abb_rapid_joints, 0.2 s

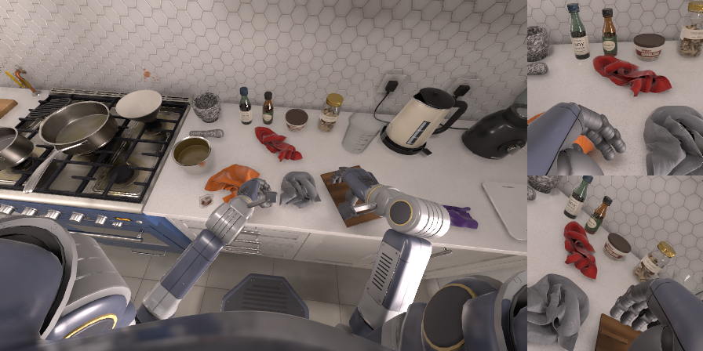R joints 31 -7 -20 133 19 -84 -18, 390 -183 585, 15 11 -98, 96 21 17, 60, tips 15 10 125, 21 84 125, 4 85 125, -12 85 122, -27 87 109. L joints -35 -14 0 120 -17 -59 68, 389 20 518, 20 -51 -84, -94 -33 -2, 26, tips 15 -27 124, 23 -68 125, 6 -68 125, -10 -40 65, -21 -39 59. Torso joints 725. Base. Head 6 57. Camera 101 7 1095, 54 5 -84, 10 -100 0
T_ROB_R: MoveAbsJ [31.4,-7.0,-19.6,133.4,18.8,-84.2,-18.4], vmax, fine, tool0;
T_ROB_R: g_MoveTo 59.7;
T_ROB_R: Set_thumb [15.1,9.8,124.6];
T_ROB_R: Set_index [21.0,84.5,125.4];
T_ROB_R: Set_middle [4.1,84.5,125.1];
T_ROB_R: Set_ring [-12.5,85.0,121.7];
T_ROB_R: Set_little [-27.4,87.0,109.4];
T_ROB_L: MoveAbsJ [-34.7,-14.1,-0.5,119.7,-16.9,-59.4,67.6], vmax, fine, tool0;
T_ROB_L: g_MoveTo 25.9;
T_ROB_L: Set_thumb [15.3,-27.1,123.5];
T_ROB_L: Set_index [23.4,-67.7,124.8];
T_ROB_L: Set_middle [6.0,-68.2,124.7];
T_ROB_L: Set_ring [-9.8,-40.3,65.4];
T_ROB_L: Set_little [-21.2,-38.8,59.0];
Set_torso [724.7];
Set_base [0.0,0.0,0.0];
Set_head [5.6,57.3];

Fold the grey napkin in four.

T_ROB_R: g_MoveTo 60.1;
T_ROB_R: Set_thumb [15.2,9.4,124.6];
T_ROB_R: Set_index [21.0,84.2,124.6];
T_ROB_R: Set_middle [4.1,84.7,125.2];
T_ROB_R: Set_ring [-12.5,85.3,121.7];
T_ROB_R: Set_little [-27.6,87.0,108.8];
T_ROB_L: MoveAbsJ [-34.7,-13.1,-2.7,115.3,-19.4,-56.5,73.6], vmax, fine, tool0;
T_ROB_L: g_MoveTo 22.0;
T_ROB_L: Set_thumb [15.3,-28.2,123.4];
T_ROB_L: Set_index [23.4,-67.0,124.8];
T_ROB_L: Set_middle [6.0,-67.3,124.6];
T_ROB_L: Set_little [-20.7,-39.0,59.2];
